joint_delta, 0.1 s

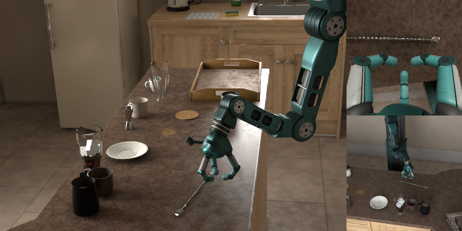R joints -31 8 115 11 -84 166, 401 221 29, 0 0 -100, -66 -75 0, 32, tips 0 -25 136, 21 12 136, -21 12 136. Torso joints 755. Camera 191 1840 902, 19 -91 -37, -98 -19 -5

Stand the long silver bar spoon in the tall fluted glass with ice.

R505507489503503496501t500500500i500500500m500501500
